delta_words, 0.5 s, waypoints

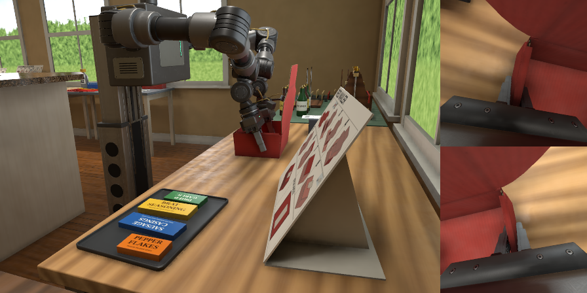R 143 309 1109, 34 94 -10, -31 1 -95, 14. L 217 322 1341, 29 95 -10, -32 -1 -95, 12. Base. Camera 1146, -1 26 96, 100 3 0

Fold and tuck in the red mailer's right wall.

R left 2 down 18 near 8 tipleft 1 close 1 L right 6 down 12 away 6 tipnear 1 tipright 2 B500500500
